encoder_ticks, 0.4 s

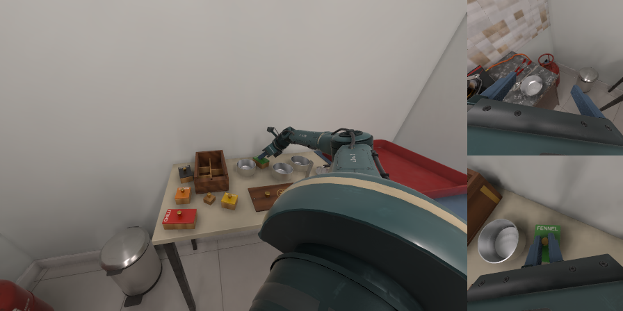R joints 49 86 -69 52 -47 44 -54, 439 -722 54, 64 0 -77, -1 -100 0, 14. L joints 67 130 -22 141 -77 56 15, 316 372 404, 86 11 -50, -11 -92 -38, 110. Torso joints 324. Base. Head -50 31. Camera 87 -69 495, 55 -66 -51, -77 -64 0
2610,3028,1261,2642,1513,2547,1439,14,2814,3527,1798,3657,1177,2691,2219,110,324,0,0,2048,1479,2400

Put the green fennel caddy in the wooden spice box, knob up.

2672,3089,1320,2746,1326,2589,1658,0,2814,3527,1797,3657,1177,2690,2218,110,324,0,0,2048,1479,2400
